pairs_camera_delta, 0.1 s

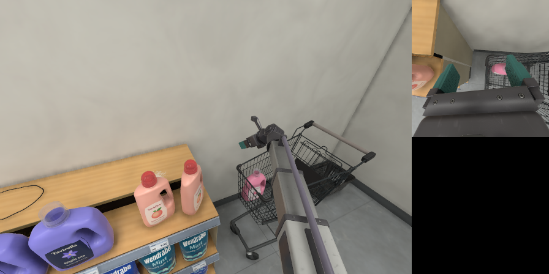R 231 25 936, -39 23 89, 81 -37 45, 94. Base. Camera 1633, 0 -82 -57

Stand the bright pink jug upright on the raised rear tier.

position x=+45 y=-21 z=+33 rotation rx=-1.5 ry=-3.0 rz=-1.7
